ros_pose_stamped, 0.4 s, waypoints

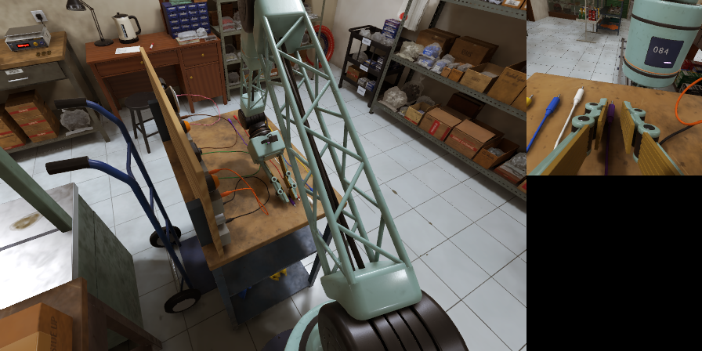R 519 -171 876, -87 -1 -49, -1 100 0, 24. Camera 51 173 1585, 61 -31 -72, -46 -89 0
pose: {position: {x: 0.5189, y: -0.1714, z: 0.8756}, orientation: {x: 0.006, y: -0.864, z: 0.005, w: 0.503}}
gripper: {position: 0.0235}

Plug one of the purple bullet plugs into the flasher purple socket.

pose: {position: {x: 0.5195, y: -0.1716, z: 0.8739}, orientation: {x: 0.004, y: -0.866, z: 0.004, w: 0.499}}
gripper: {position: 0.0135}
